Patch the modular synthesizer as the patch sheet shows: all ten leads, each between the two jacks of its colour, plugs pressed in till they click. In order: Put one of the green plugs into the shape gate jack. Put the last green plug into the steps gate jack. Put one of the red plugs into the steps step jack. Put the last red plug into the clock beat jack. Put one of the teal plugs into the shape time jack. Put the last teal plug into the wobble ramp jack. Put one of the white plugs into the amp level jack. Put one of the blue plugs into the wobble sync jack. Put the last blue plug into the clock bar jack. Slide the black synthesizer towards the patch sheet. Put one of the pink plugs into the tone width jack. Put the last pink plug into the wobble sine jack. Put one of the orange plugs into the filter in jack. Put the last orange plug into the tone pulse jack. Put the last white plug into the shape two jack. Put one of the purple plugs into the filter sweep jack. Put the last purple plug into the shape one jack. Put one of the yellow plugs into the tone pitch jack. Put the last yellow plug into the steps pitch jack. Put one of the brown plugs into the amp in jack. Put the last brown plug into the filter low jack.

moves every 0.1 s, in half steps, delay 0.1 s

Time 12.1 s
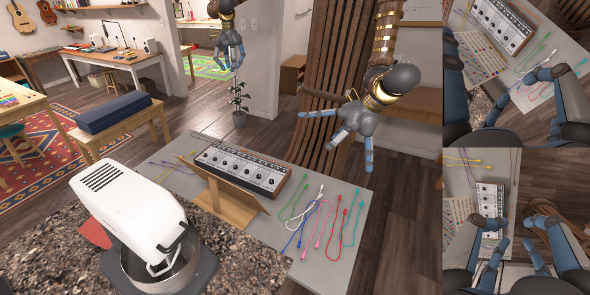C536 R503594553500600500597500525052t500464679i535500679m500536679r465500679e491537656 L584628421458586527565508576044t500532663i644500660m500468663r354500658e659602489

L474480567517518517500e522500495
L470474568514522517500e518498491
L466468566510524515500e515494483
L461462563504526512500e508490475
L454458558496530508500e504486466
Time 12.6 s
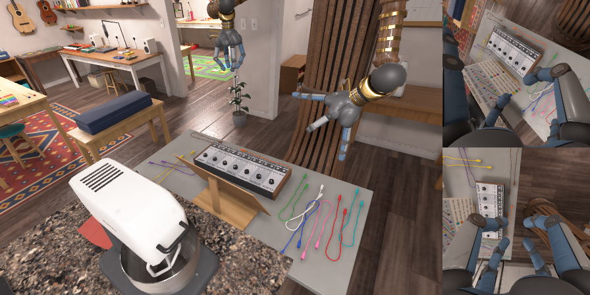C536 R503594553500600500597500525052t500464679i535500679m500536679r465500679e491537656 L574620440455577544578511561044t500532663i644500660m500468663r354500658e664602488

L450456556489532506500e499482457
L448458557485532504500e496478454
L451462560481532502500e494476451
L455466562478534502500e490474449
L462472564478534502500e488472450
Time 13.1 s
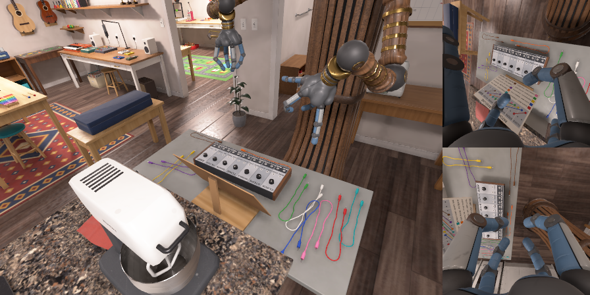C536 R503594553500600500597500525052t500464679i535500679m500536679r465500679e491537656 L560610456467584544593520531044t500532663i644500660m500468663r354500658e663596476

L469478566480534501500e490470452
L476486568482534499500e488468453
L484492569482532499500e489470455
L491496569483532498500e490470459
L500502567486532498500e490470462
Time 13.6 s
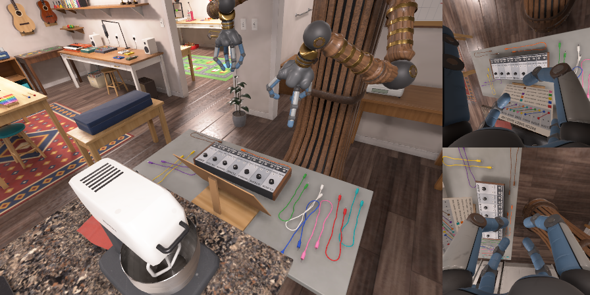C536 R503594553500600500597500525052t500464679i535500679m500536679r465500679e491537656 L554607475482592535598521496044t500532663i644500660m500468663r354500658e660588465

L507506563486530498500e493470462
L516512561487530497500e491472463
L521514558489528496500e491470466
L525516554489526496500e491470469
L530518550489526493500e491470469
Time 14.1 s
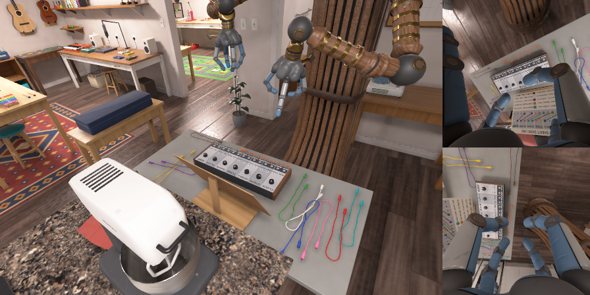C536 R503594554500600500597500525052t500464679i535500679m500536679r465500679e491537656 L558611491493596526593515466044t500532663i644500660m500468663r354500658e659581455

L535520546492526493500e490472472
L537520540492524493500e494474474
L540520534492522493500e496474475
L541520529493520495500e497474474
L540518521492520496500e500474474
